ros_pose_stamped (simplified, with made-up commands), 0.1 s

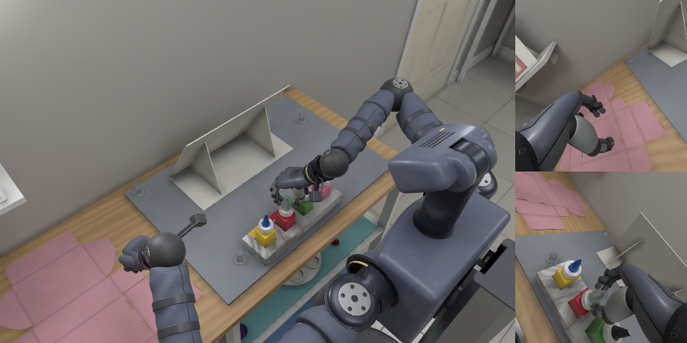R 423 20 1014, 3 -1 -100, 89 46 2, 27, tips 15 25 124, 24 67 125, 6 67 125, -10 42 56, -22 41 51. L 442 441 1113, 0 0 -100, -99 -14 0, 48, tips 15 -15 125, 24 -78 126, 6 -78 125, -10 -41 66, -21 -39 59. Base. Camera -85 600 1985, 50 -45 -74, -67 -74 1
right_pose: {position: {x: 0.4234, y: 0.0204, z: 1.0145}, orientation: {x: 0.521, y: 0.854, z: 0.005, w: 0.014}}
right_gripper: {position: 0.0273}
right_thumb: {thumb_x: 0.0146, thumb_y: 0.0252, thumb_z: 0.1245}
right_index: {index_x: 0.0240, index_y: 0.0675, index_z: 0.1254}
right_middle: {middle_x: 0.0058, middle_y: 0.0675, middle_z: 0.1253}
right_ring: {ring_x: -0.0101, ring_y: 0.0417, ring_z: 0.0563}
right_little: {little_x: -0.0219, little_y: 0.0415, little_z: 0.0514}
left_pose: {position: {x: 0.4424, y: 0.4409, z: 1.1127}, orientation: {x: -0.756, y: 0.655, z: -0.002, w: 0.000}}
left_gripper: {position: 0.0477}
left_thumb: {thumb_x: 0.0153, thumb_y: -0.0153, thumb_z: 0.1246}
left_index: {index_x: 0.0236, index_y: -0.0779, index_z: 0.1256}
left_middle: {middle_x: 0.0063, middle_y: -0.0780, middle_z: 0.1255}
left_ring: {ring_x: -0.0096, ring_y: -0.0407, ring_z: 0.0657}
left_little: {little_x: -0.0211, little_y: -0.0390, little_z: 0.0593}
base: {forward: 0.0000, left: 0.0000, turn_left: 0.000}

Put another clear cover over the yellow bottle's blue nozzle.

right_pose: {position: {x: 0.4241, y: 0.0216, z: 1.0427}, orientation: {x: 0.521, y: 0.854, z: 0.005, w: 0.015}}
right_gripper: {position: 0.0382}
right_thumb: {thumb_x: 0.0146, thumb_y: 0.0198, thumb_z: 0.1245}
right_index: {index_x: 0.0240, index_y: 0.0732, index_z: 0.1253}
right_middle: {middle_x: 0.0058, middle_y: 0.0738, middle_z: 0.1253}
right_ring: {ring_x: -0.0101, ring_y: 0.0407, ring_z: 0.0621}
right_little: {little_x: -0.0209, little_y: 0.0395, little_z: 0.0563}
left_pose: {position: {x: 0.4422, y: 0.4409, z: 1.1129}, orientation: {x: -0.756, y: 0.655, z: -0.003, w: 0.000}}
left_gripper: {position: 0.0475}
left_thumb: {thumb_x: 0.0151, thumb_y: -0.0151, thumb_z: 0.1246}
left_index: {index_x: 0.0236, index_y: -0.0777, index_z: 0.1256}
left_middle: {middle_x: 0.0064, middle_y: -0.0786, middle_z: 0.1256}
left_ring: {ring_x: -0.0096, ring_y: -0.0408, ring_z: 0.0658}
left_little: {little_x: -0.0209, little_y: -0.0389, little_z: 0.0593}
